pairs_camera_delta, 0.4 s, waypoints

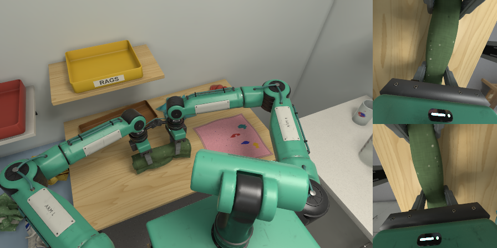R -50 102 1059, -5 78 62, -41 -58 70, 45. L -161 139 1024, 14 73 67, 41 58 -71, 43. Base. Camera 921, 1 -67 -74

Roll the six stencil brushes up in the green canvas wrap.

R: position x=-14 y=-13 z=+1 rotation rx=+9.3 ry=-3.3 rz=+2.7 grip=-9 | L: position x=-14 y=-11 z=-1 rotation rx=+9.0 ry=-3.3 rz=+1.8 grip=-9 | base forward=+0 left=+0 turn_left=+0.0
